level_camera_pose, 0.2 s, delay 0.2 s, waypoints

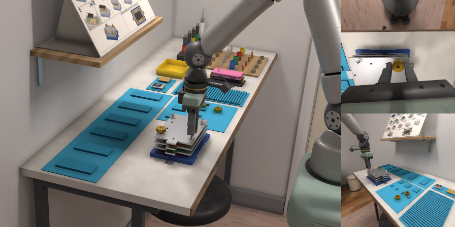R 101 742 1460, 0 100 0, -25 0 -97, 29. Camera 839, 2 43 90, 100 -5 0
R525686615500600500475500403029

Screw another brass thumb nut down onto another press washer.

R525685615500600500474500403020
